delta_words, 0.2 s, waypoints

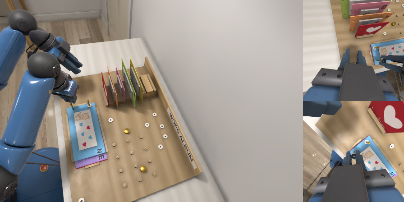R -226 602 394, 4 98 21, 98 0 -18, 17. L -223 567 521, 58 82 0, 0 0 -100, 24. Base. Camera 692, 12 82 56, 99 -14 0

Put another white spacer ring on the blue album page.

R left 3 down 3 tipaway 0 close 17 L right 0 tipaway 0 B500500500
